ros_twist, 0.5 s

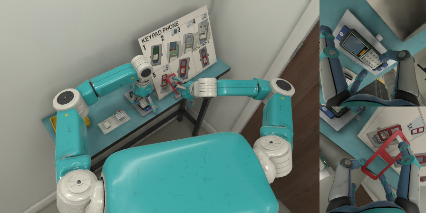R 470 -133 69, 58 21 -79, 42 -90 8, 42, tips 0 -27 122, 75 0 121, 0 28 123, -75 0 121. L 478 43 37, 0 0 -100, 45 -90 0, 40, tips 0 27 111, 96 0 108, 0 -26 112, -94 0 111. Base. Camera -126 124 855, 56 -15 -82, -20 -98 4

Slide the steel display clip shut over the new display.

right_twist: {linear: {x: 0.000, y: 0.000, z: 0.000}, angular: {x: 0.00, y: 0.00, z: 0.00}}
right_gripper: {position: 0.027}
right_thumb: {thumb_x: 0.000, thumb_y: 0.000, thumb_z: 0.000}
right_index: {index_x: 0.000, index_y: 0.000, index_z: 0.000}
right_middle: {middle_x: 0.000, middle_y: 0.000, middle_z: 0.000}
right_ring: {ring_x: 0.000, ring_y: 0.000, ring_z: 0.000}
left_twist: {linear: {x: 0.002, y: 0.000, z: -0.030}, angular: {x: 0.00, y: 0.00, z: 0.00}}
left_gripper: {position: 0.040}
left_thumb: {thumb_x: 0.000, thumb_y: 0.000, thumb_z: 0.000}
left_index: {index_x: 0.000, index_y: 0.000, index_z: 0.000}
left_middle: {middle_x: 0.000, middle_y: 0.000, middle_z: 0.000}
left_ring: {ring_x: 0.000, ring_y: 0.000, ring_z: 0.000}
cmd_vel: {linear: {x: 0.000, y: 0.000}, angular: {z: 0.000}}
